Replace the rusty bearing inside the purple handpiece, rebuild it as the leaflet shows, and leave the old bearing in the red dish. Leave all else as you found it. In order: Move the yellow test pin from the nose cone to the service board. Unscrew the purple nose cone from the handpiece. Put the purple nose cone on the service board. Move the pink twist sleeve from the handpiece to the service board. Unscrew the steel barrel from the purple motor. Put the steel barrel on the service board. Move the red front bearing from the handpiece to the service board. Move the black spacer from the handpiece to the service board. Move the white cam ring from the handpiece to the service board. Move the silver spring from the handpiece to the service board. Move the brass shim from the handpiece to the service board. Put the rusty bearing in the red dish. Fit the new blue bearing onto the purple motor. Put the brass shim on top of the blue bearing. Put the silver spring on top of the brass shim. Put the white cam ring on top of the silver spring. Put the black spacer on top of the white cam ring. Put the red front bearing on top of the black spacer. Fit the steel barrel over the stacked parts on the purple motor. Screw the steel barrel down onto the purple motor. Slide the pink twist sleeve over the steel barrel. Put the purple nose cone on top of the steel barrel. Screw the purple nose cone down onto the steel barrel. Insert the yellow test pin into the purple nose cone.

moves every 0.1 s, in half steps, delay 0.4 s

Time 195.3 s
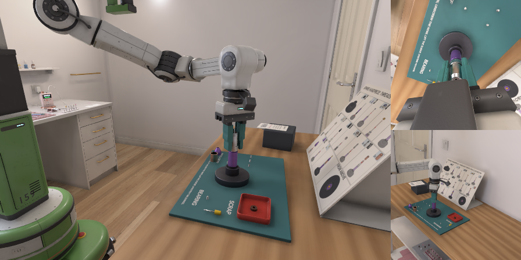C517 R528560398500600500593500538025e478506464

hold
R500502500500548500500
R500502500500598500500e509478508
R500502500500620500500
R500502500500622500500
R500502500500622500500e508476505
R501502498500620500500
R501502498500620500500
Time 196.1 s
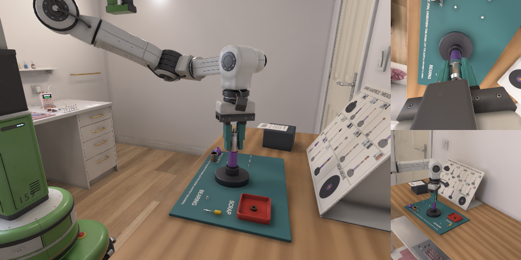C517 R528560398500600500600500494025e479503465

R501502498500620500500e508478503
R501502498500622500500
R501502498500622500500
R501502498500620500500e504484500
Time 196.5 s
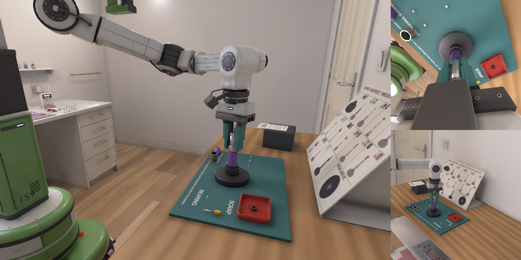C517 R528560398500600500559500419025e481499466

R501502498500620500500
R499502497500622500500e504484500
R499502497498622499500
R499502497500620500500e504482500
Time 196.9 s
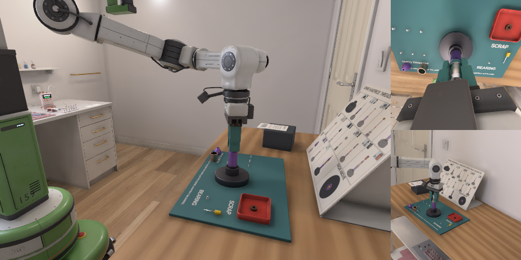C517 R528560398500600500475500403025e482495466

R499502497500620500500
R499502497498622499500
R498502499498622499500e504486500
R498502499500620500500
